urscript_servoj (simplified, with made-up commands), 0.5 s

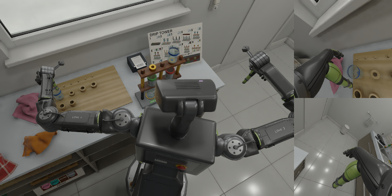R joints 113 61 -97 106 -113 103 -88, 489 -371 1135, -1 0 -100, 58 -82 -1, 96, tips 15 -12 123, 21 106 124, 4 106 125, -13 107 122, -28 104 102. L joints 106 105 -110 74 60 -59 48, 274 785 967, -2 0 -100, -35 -94 1, 94, tips 15 8 124, 23 -101 125, 6 -101 125, -10 -40 66, -21 -39 59. Torso joints 456. Base. Camera -262 68 1941, 51 10 -85, 23 -97 3
right: servoj([1.9655, 1.0660, -1.6920, 1.8429, -1.9745, 1.8047, -1.5331])
right: rq_move(0)
right: set_thumb([0.015, -0.012, 0.123])
right: set_index([0.021, 0.106, 0.124])
right: set_middle([0.004, 0.106, 0.125])
right: set_ring([-0.013, 0.107, 0.122])
right: set_little([-0.028, 0.104, 0.102])
left: servoj([1.8570, 1.8254, -1.9161, 1.2958, 1.0453, -1.0332, 0.8410])
left: rq_move(6)
left: set_thumb([0.015, 0.008, 0.124])
left: set_index([0.023, -0.101, 0.125])
left: set_middle([0.006, -0.101, 0.125])
left: set_ring([-0.010, -0.040, 0.066])
left: set_little([-0.021, -0.039, 0.059])
set_torso([0.456])
set_base([0.000, 0.000, 0.0000])

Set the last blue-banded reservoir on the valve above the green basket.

left: servoj([1.8537, 1.8243, -1.9142, 1.3094, 1.0384, -1.0386, 0.8560])
left: rq_move(5)
left: set_index([0.023, -0.102, 0.125])
left: set_middle([0.006, -0.102, 0.125])
set_base([0.000, 0.000, -0.0001])
